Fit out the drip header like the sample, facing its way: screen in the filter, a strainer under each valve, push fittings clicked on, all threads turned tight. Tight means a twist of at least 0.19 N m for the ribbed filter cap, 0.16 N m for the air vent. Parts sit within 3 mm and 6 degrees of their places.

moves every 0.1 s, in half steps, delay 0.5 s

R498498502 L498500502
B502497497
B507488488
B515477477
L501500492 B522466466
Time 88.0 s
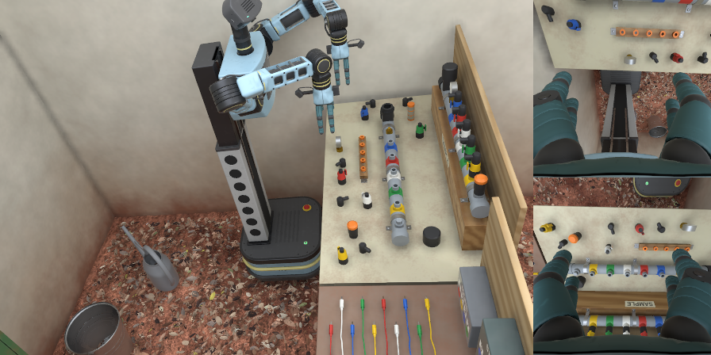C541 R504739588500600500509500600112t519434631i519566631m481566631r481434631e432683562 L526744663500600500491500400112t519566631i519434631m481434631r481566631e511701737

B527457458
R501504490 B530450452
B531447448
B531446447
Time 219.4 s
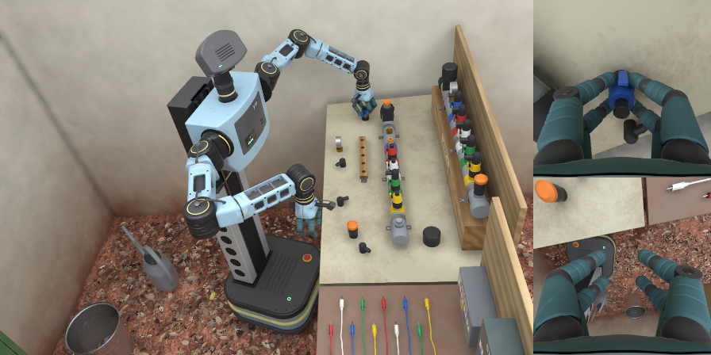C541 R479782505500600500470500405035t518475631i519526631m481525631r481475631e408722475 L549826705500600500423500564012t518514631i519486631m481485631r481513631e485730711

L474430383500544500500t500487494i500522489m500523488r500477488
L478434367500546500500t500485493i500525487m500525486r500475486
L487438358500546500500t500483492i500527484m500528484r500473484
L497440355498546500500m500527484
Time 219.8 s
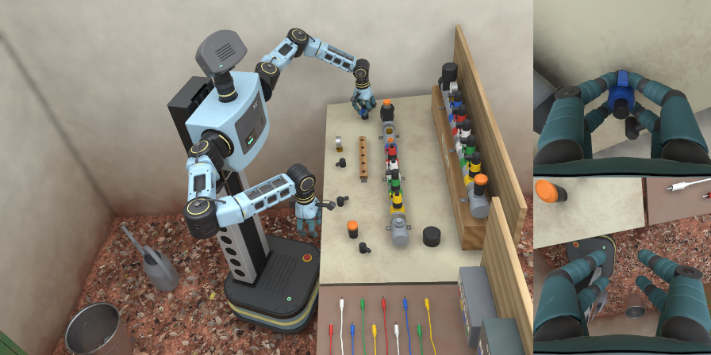C541 R479782505500600500470500405035t518475631i519526631m481525631r481475631e408722475 L548823703499600500426500567007t519511630i519488630m481488630r481511630e483729712

L510444354498546500500m500526485
L522446355498546500500e571524459
L535450357500546500500e587520443
L547452360500548500500t499489495i500520490m500518491r500480490
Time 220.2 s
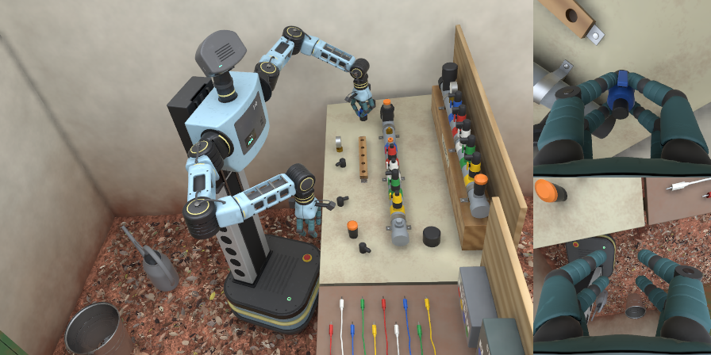C541 R479782505500600500470500405035t518475631i519526631m481525631r481475631e408722475 L545812685500600501443500582006t519511629i519489630m481489630r481510630e480726713

L561456366500548500500i500519490m500517491r500481490
L570462371500550500500
L570478387500548500500
L564492406500546500500t500487494i500522488m500521489r500478488
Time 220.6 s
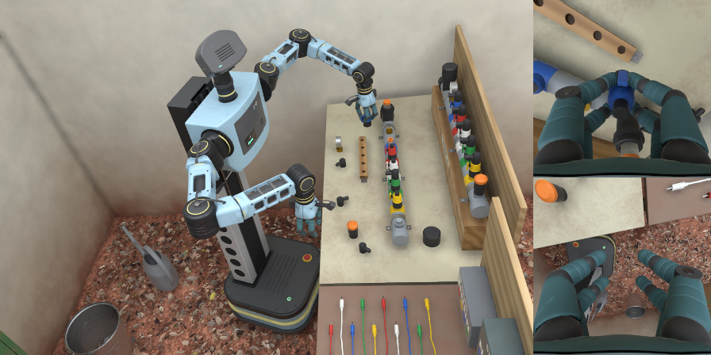C541 R479782505500600500470500405035t518475631i519526631m481525631r481475631e409722475 L547803662500600500465500594006t519511629i519489630m481490630r481510630e487729710

L543500440498532498500t500485493i500525486m500524487r500475486
L524500468498518498500t500483492i500527484m500526485r500473484
hold
Lt500489495i500520490m500518491r500480490
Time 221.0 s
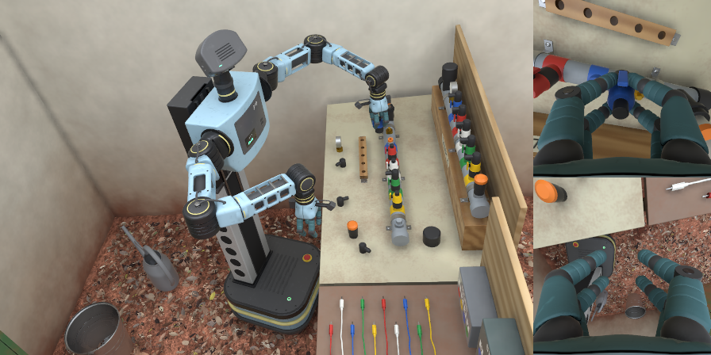C541 R479782505500600500470500405035t518475631i519526631m481525631r481475631e408722475 L557797641499600500492499600006t519511629i519489630m481489630r481510630e503731697

Li500519490m500517491r500481490
hold
hold
hold
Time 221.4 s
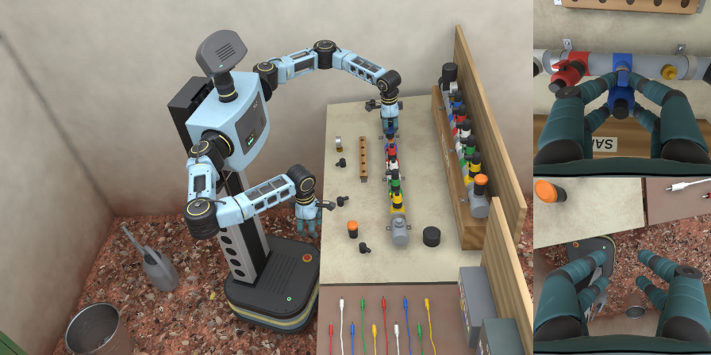C541 R479782505500600500470500405035t518475631i519526631m481525631r481475631e408722475 L564797631499600500509500600006t519511629i519489630m481489630r481510630e511733686

L498500502
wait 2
L496508504498496498500
L495514506496494498500
L495522508
L497526506498496500500
L498528504
